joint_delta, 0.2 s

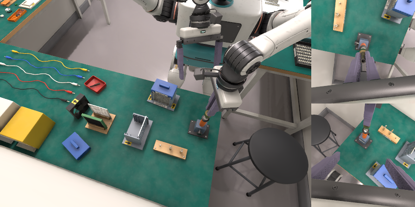R joints 137 30 -94 125 -73 72 -110, 362 -20 226, 45 23 -87, 46 -89 0, 128. L joints 135 6 -127 70 -38 84 155, 495 48 194, 0 0 -100, -95 -32 0, 13. Torso joints 196. Base. Camera 816 -67 735, -48 -13 -87, -27 96 0

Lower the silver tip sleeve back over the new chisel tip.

L497502498507498492502487 B500500500
